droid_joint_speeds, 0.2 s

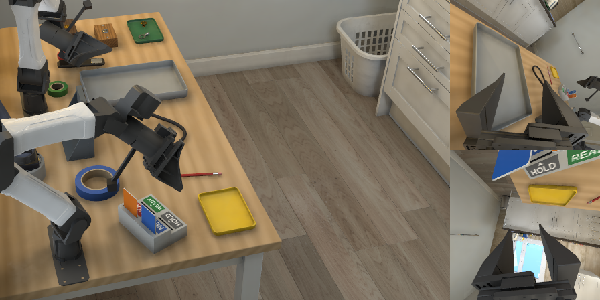R joints 16 -37 133 37 117 -2, 315 -308 162, 75 -26 -61, 5 94 -34, 53. L joints -65 0 142 71 22 94, 290 379 129, 75 -58 -32, -31 -73 60, 75. Camera -40 -1562 1283, 28 74 -62, 95 -31 5

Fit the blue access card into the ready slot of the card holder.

[0.06, 0.28, -0.42, 0.87, 0.40, 1.37, 0.36, 0.00, 0.00, 0.00, 0.00, 0.00, 0.00, 0.00]
